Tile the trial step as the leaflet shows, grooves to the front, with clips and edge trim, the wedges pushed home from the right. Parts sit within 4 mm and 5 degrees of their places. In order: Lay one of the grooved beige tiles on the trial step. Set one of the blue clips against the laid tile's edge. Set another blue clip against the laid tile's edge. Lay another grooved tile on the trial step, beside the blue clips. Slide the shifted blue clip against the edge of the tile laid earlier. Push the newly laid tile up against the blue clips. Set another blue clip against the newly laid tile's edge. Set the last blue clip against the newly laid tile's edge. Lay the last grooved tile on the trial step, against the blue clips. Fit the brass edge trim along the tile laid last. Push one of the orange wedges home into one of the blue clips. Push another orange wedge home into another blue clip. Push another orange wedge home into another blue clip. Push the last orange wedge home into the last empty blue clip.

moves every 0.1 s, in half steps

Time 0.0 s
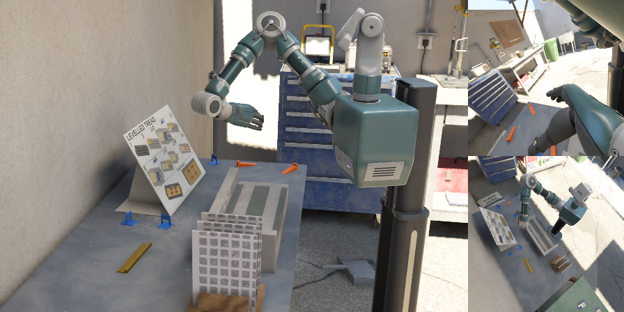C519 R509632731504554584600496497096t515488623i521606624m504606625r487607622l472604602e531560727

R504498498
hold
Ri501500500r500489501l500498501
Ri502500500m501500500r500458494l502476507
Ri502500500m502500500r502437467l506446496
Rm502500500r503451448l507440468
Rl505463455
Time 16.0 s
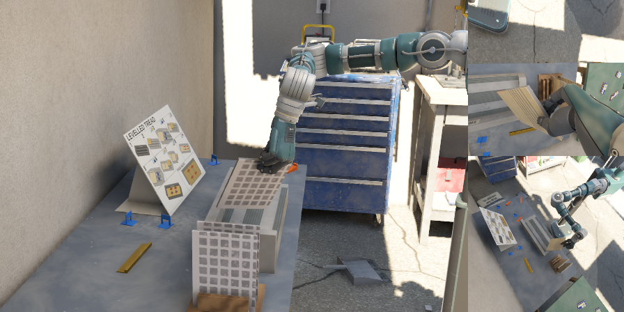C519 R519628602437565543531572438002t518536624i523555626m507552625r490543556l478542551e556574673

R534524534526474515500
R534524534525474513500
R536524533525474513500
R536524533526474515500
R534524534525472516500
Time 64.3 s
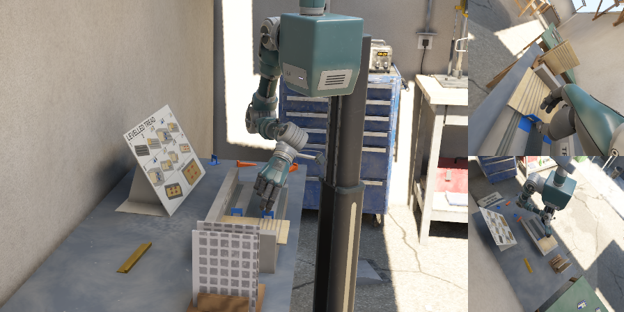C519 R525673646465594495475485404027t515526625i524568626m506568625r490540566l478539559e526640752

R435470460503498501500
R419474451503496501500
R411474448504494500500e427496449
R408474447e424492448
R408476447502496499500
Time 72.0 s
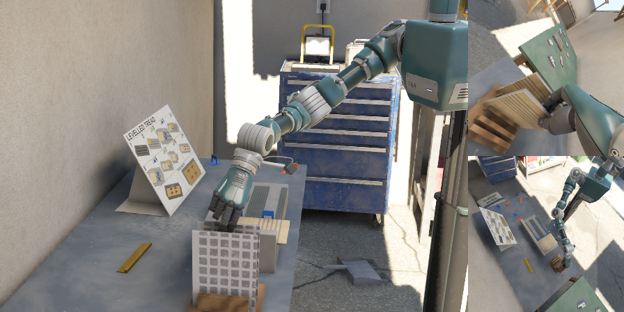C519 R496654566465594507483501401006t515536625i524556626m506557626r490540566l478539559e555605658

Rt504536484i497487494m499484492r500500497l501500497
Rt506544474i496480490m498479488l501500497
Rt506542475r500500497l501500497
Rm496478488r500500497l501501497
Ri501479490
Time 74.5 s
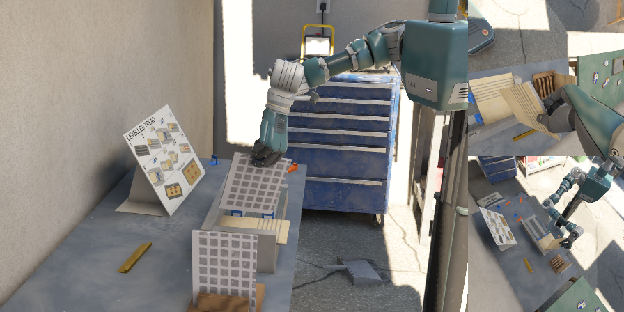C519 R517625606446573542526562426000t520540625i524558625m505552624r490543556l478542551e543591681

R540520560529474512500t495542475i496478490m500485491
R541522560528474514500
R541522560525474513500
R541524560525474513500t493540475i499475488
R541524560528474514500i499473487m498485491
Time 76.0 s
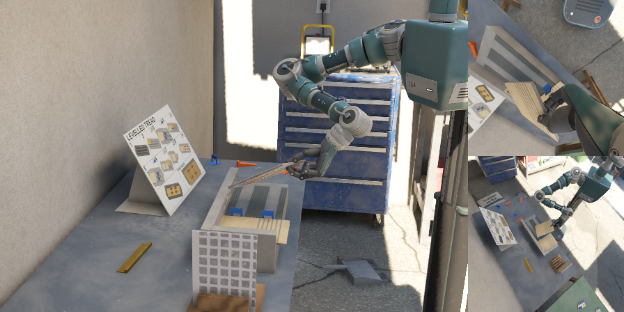C519 R542646653402515509515599499001t518540625i520559625m505554625r490543556l478542551e548594713

R524536553514470522500t492541475i498475488e516500542
R522538549514470522500e529514553
R520540546513472525500i497476489e542528561
R515542535511478524500i496482492e543532550
R507542517509486520500e535534527
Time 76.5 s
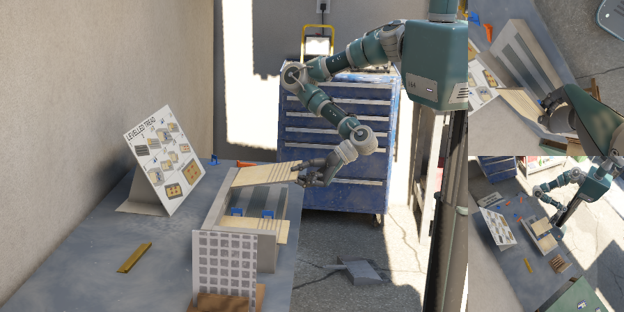C519 R547656666401496484495599511002t517539625i526556625m506555625r490543556l478542551e557599726

R499530503506494515500t494543474i495484493e524528510
R498512496
hold
hold
R503496501500500504500
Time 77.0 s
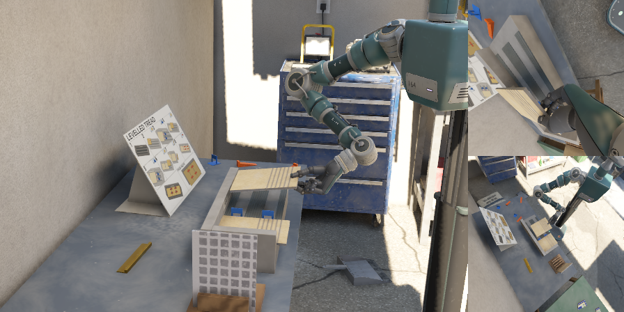C519 R547661666402492481489599513002t517539625i526557625m505555625r490543556l478542551e560603727

Ri494482493
hold
R500508496500498504500i495481491
R496524488501496506500i496477490e514518504
R492540486503496505500e518526499
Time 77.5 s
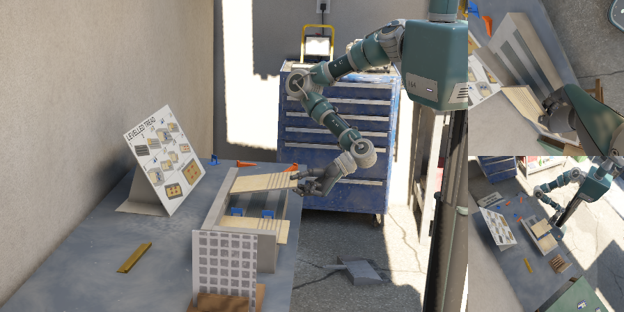C519 R546663665403490479487598512002t517539625i524558625m505555625r490543556l478542551e561605727

R493548488503496505500i496479491
R495548487501496506500i494483492
R499544489500496504500i497480490
R500534491t496541475i501473486
R501520493
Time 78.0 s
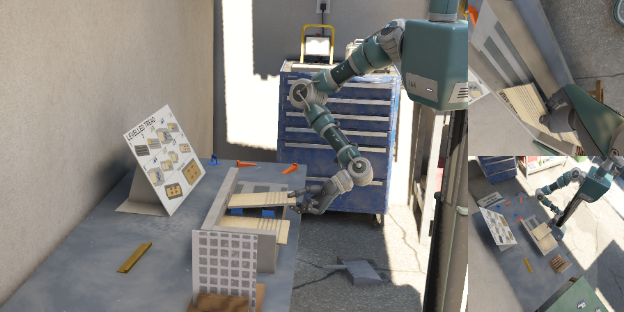C519 R545675662404488476484598513002t514540625i519559625m505555626r490543556l478542551e563611723

R499514494
R500514496502498499500i497478490
R501510497
R502504499i496480491
Ri494482492m499484491
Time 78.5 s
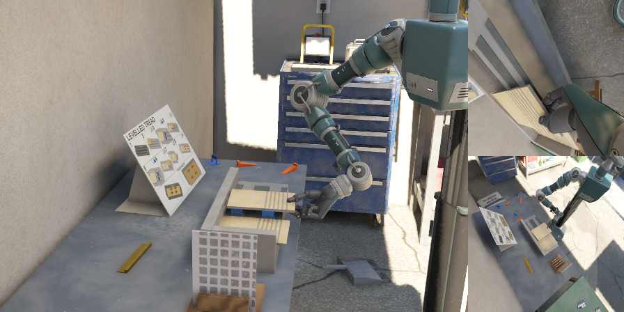C519 R544678661404488476485598512002t515538625i529557625m506554625r490543556l478542551e564612722

Rt497543474i492484493m499485492
hold
R501494502i493482492m497486492
R504482507t498542475i494479490
R506468511503502501500i494478490m498483491
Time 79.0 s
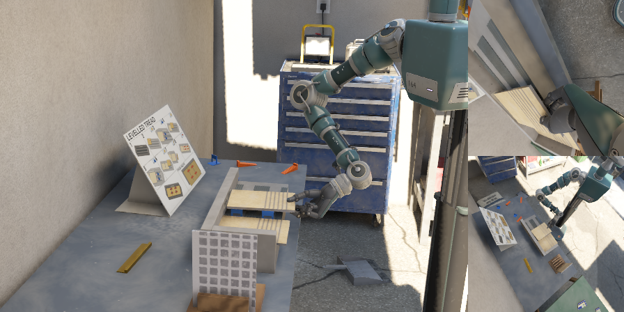C519 R544677662404489476485598512002t512540624i526558625m502555626r490543556l478542551e564611723

R508456511507502501500i493479491m502481489
R510442510509504500500i492483493
R512428509512506498500t502542475i491487494m499480489
R511430508512506501500t502541476i492484493m497481490e505484527
R509444504510504501500t504541477i495480491m497480490
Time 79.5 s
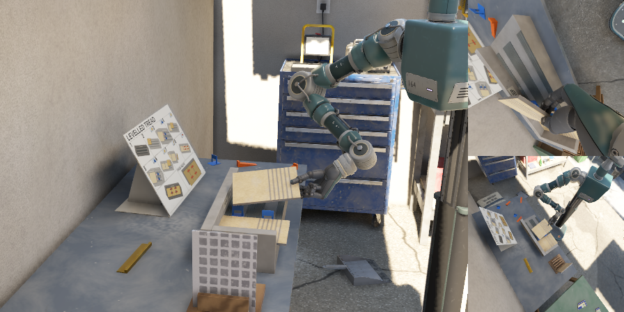C519 R546662665403494479489597520002t509540624i523557625m507558626r490543556l478542551e563606729

R506466503
R502484499502502504500t508539477i498479489
Rt511539478i499480490m495480490
hold
Rt516536480i498487494m494474486
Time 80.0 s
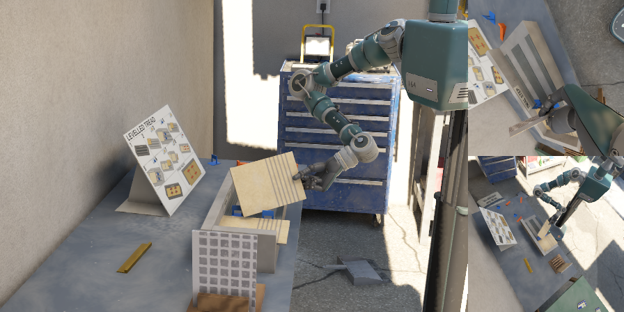C519 R547658666402495480490597524000t500548620i522545620m509562627r490543556l478542551e563605730

R504498500496502502500t521532482i498495498m495470483
R505498504492506502500t522530484i499497499m495472485
R506498506485512501500
R507498510478518501500
R506506511474522503500i498494497
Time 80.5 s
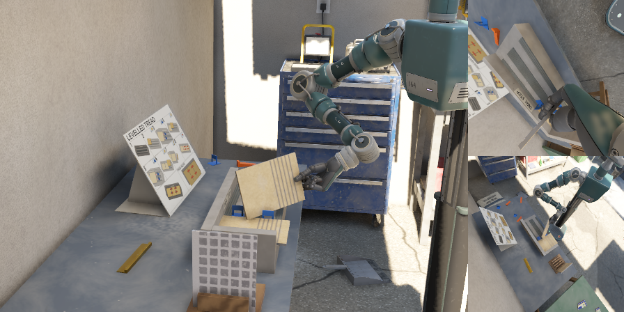C519 R547658667401493487491598516000t498553618i521542620m509561628r490543556l478542551e565606731

R500520509472522504500
R498532505472522504500
R497536504472520504500t521529483i497495497m495471484
R498540496475516504500
R498542492479512502500
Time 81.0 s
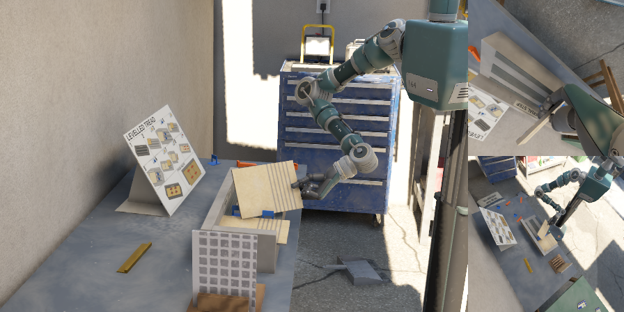C519 R547665670401490509489599492000t498553617i523543621m509562628r490543556l478542551e569612730

R499540489482508501500
R501534488487506500500
R501526490491504500500
R500522491494502501500e499506489
R501514493
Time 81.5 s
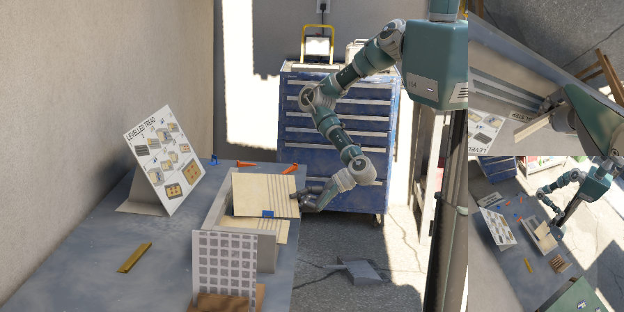C519 R546675669402491518487597479000t497550619i525545622m507561628r490543556l478542551e571616727

R502506495500500500500t523533481i495491495m497473485
hold
Ri496489494m497473486
Ri498487493m497475487
R503504501503496501500
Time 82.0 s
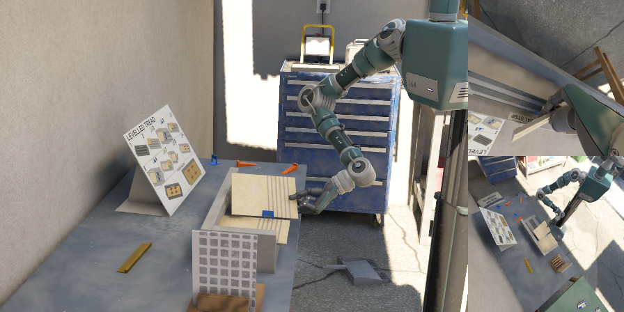C519 R546676668402491519487596477000t496549619i521546622m507559628r490543556l478542551e570616727

R503510505502494504500
R506516511504490507500
R505522513507486508500
R506526515508484507500
R505524513510484506500
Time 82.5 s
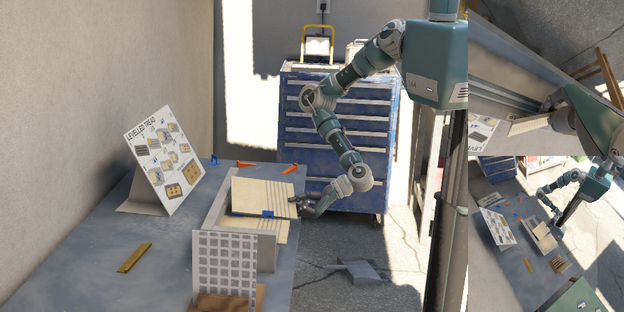C519 R545680671402485510483596477000t497547620i524548623m507559628r490543556l478542551e572616728

R505518509509486504500t522537478m497477487
R503508505
Rt521539478i494483490m497478488
hold
hold
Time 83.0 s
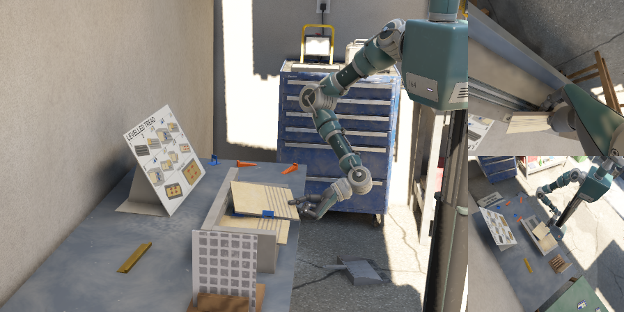C519 R545682672401483504483596478000t498546621i524551624m509558628r490543556l478542551e572615729

R502508504505496502500t521539477i494481490m496479489
R501516506507490505500
R501520506508488507500
R501520506507488505500
R503516505506490503500i494479488m497480490
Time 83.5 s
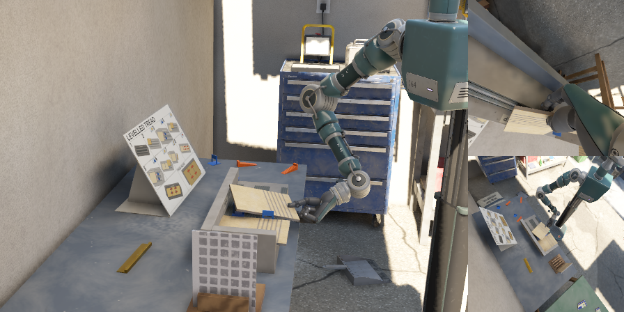C519 R545685672402480497481596479000t499544621i524553625m508558628r490543556l478542551e573616729

R500512504506492503500
Rt520542476m499482490
hold
R501502497
hold
R502498499500500500500t520544475m505482490
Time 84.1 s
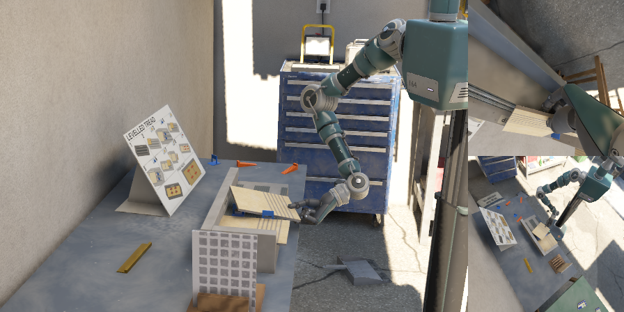C519 R545687673403479492481596480000t497541622i523551624m500556627r490543556l478542551e573616730

hold
Ri495480489m503483491
Rm500486493
R499502498t515538481i495482491m498489495
Rt506517495i498492497m498495498
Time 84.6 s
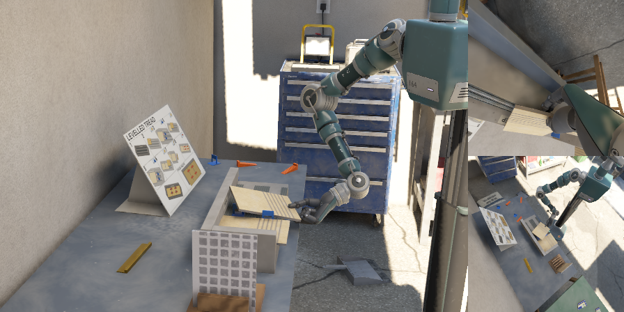C519 R545687673403479492481596479000t498542622i524552624m508556627r490543556l478542551e573616730

Rt500499500i499500500m499500500
Ri499501500m500501500
Rt501499500i500502500m500502500
Rt501500500i500503500m500503500
Rt502497500i501506500m500505500
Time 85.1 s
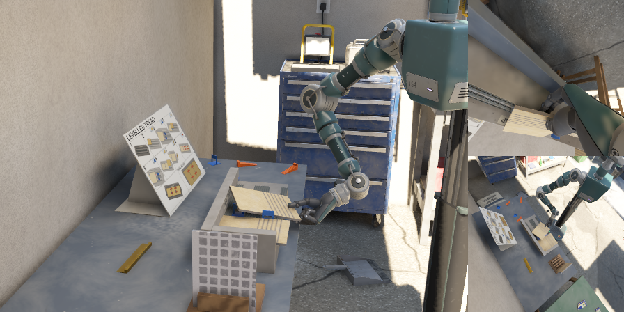C519 R545687673402479492481596480003t497538622i523553624m507559628r490543556l478542551e573616730

Rt510490501i501514501m499507499r500498504l500499501
Rt516487501i500519501m499508498r500499504l501498505
Rt513492501i501520501m499505498r500498507l500499504
Ri500518501m500502499l500499503
Rt503501501i500514501r500499505l501498503
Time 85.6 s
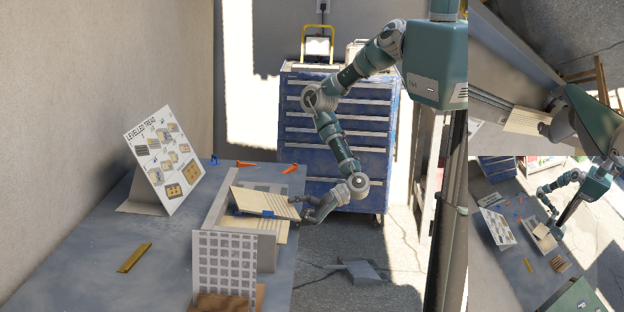C519 R545687673402479492481596480027t513526624i523570623m506567625r490540563l478540555e573616730

Ri500511502r500500502l501499503
Rm500499500r500500502
Ri501508502l500500501
Rl500500502
Ri502507502
Ri502506502
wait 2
Ri502506502
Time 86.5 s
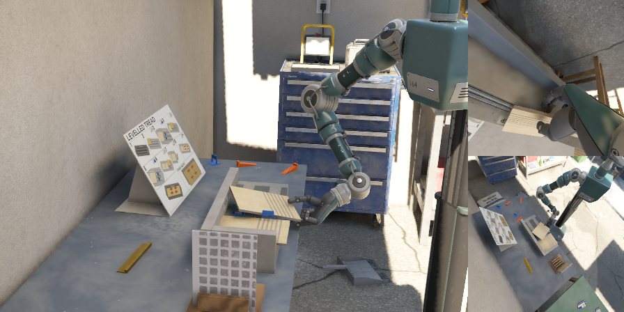C519 R546687673402480492482596480026t515527625i523572625m507566625r490540566l479539560e573616730

R495500498504496503500
R495502498511490503500i502505501
R495500498516482505500
R495498498519478506500
R495498496521474505500
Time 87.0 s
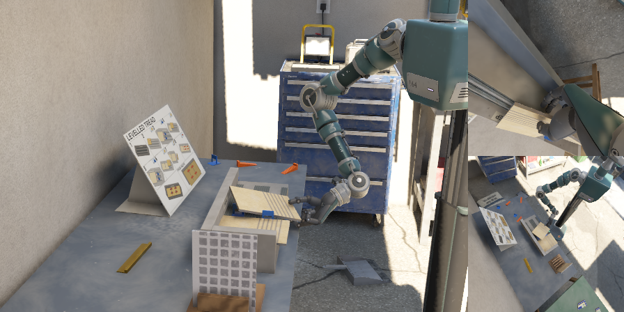C519 R546688673404479479481598488026t515527625i525571626m507566625r490540566l479539560e572614731

R493496495522472504500i500505501
R491496496522472504500i500504500
R490494494521472505500i499503500e498478522
R487494493518476504500e501480522
R487494493514482504500
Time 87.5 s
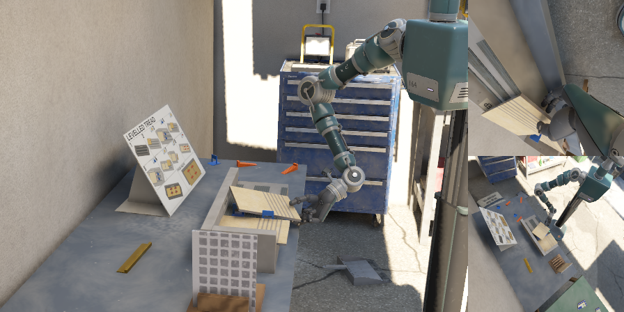C519 R546688671413485453481598503027t515527625i524572626m507566625r490540566l479539560e571609735

R487496493509488504500i500501501
hold
hold
Ri502501500
Rt500502500i501498500m500498500
R493492495t500505500i501494500m500495500
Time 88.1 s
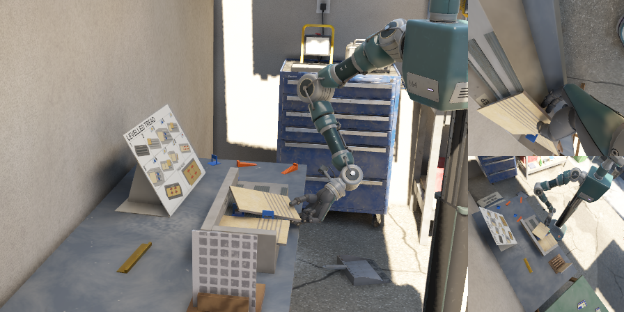C519 R546688671415486448480598506025t515528625i523571626m507566625r490540566l479539560e570608736

R495490496t500505500m500495500
R495492496t500505500i501493500m500495500
Rt500505500i500493500m500495500
Rt500505500i500493500m500494500
Rt500505500i500493500m500494500
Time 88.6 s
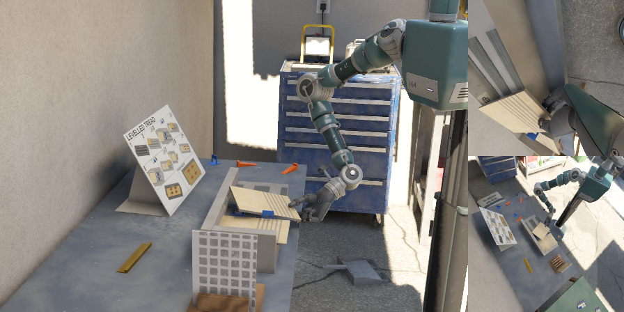C519 R546687670416486448480598506010t515535625i523563626m507558626r490540566l479539560e570608736

Rt500503500i500493500m500499500
Rt500500499i500493499
Rt500502499i500494499m500497499
Rt502514495i499494497m499491496r500500499l500501499
Rt503527489i498488495m499486493r500500497l501500497
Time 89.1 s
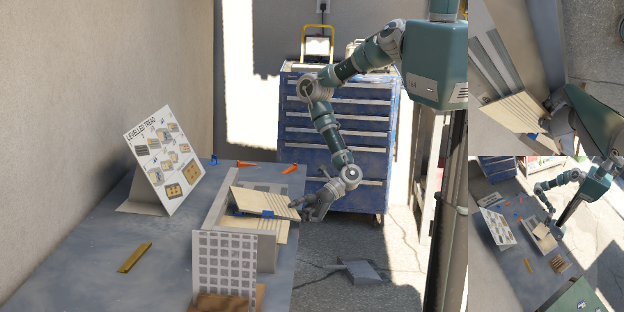C519 R546687670416485448479598506004t515536624i524555626m507556626r490540566l478539560e570608736

Rt505538481i496483492m498482490l501500497
Rt505535482i496484492r500500497l501501497
Rt505534483i496483492r500500497l501501497
R502496499t504526489i499487495m498486493r500500497
R504490498500500504500t504525489r500500497l500500498
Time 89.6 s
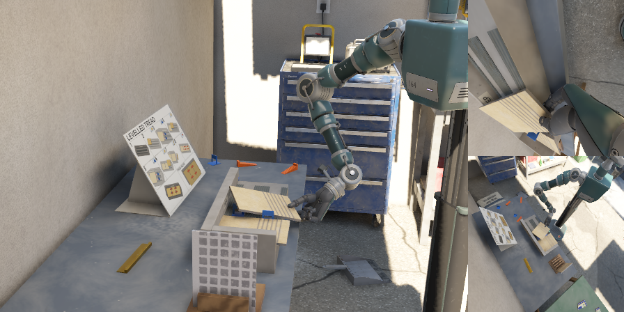C519 R546687671416485448479598506002t514539624i522555625m508556626r490540561l479540555e570608736

R504480498499500510500r500501497l500500498
R506466499496502514500t503527488i497486494l500500498
R509454500495502516500t503531485i496484493m496484491r500501498l500501498
R509446500499506514500r500501498
R508438498499512512500t502529487i496487494m497486493l500501499
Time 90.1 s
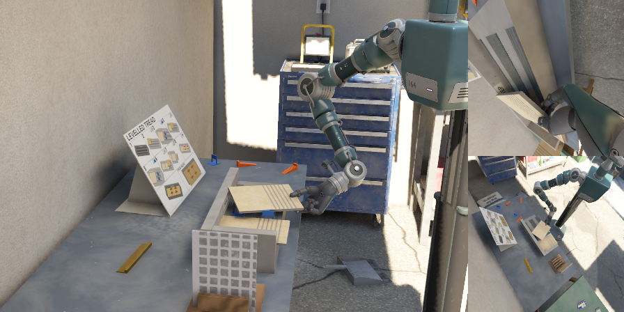C519 R547677671417475451469595504003t516537625i525555625m507555625r490541557l479541552e571607738

R507450496499520507500t503531485i495487494r499501499l500501499
R507470496499528503500t502535482i495484493m499486493r499501499
R508484498499532503500t502538480i496481492m499485492r500501499e502528474
R508488498499534503500i497480491r500501499
R505492497499530503500t500537481i498479491
